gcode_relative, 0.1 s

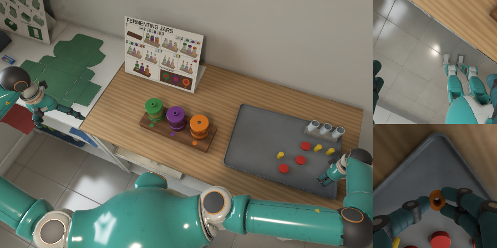R 129 -708 58, 0 1 -100, -43 90 1, 11, tips 0 -14 144, 12 15 146, -12 13 145. L 397 272 341, 0 0 -100, 0 -100 0, 126, tips 0 75 145, 12 -74 147, -12 -74 147. Base. Camera -73 -181 1088, 46 1 -89, -11 -99 -7

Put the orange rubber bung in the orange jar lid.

T1 G91 G1 X11.1 Y19.1 Z5.8 A-0.1 B-0.1 C5.5 S0.0
